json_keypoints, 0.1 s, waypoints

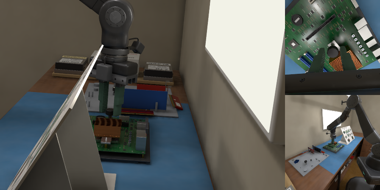R 458 -378 838, -1 1 -100, 38 -92 -1, 31. Base. Camera -111 -1315 1171, 56 79 -26, 83 -56 7
{"arm": {"points": [458.6, -379.3, 958.2, 447.8, -354.7, 838.5, 467.4, -402.0, 838.0]}, "base": [0.0, 0.0, 0.000]}

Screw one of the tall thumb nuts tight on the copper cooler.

{"arm": {"points": [459.4, -378.7, 957.9, 432.6, -373.3, 838.3, 482.5, -384.5, 837.5]}, "base": [-0.1, 0.0, 0.000]}
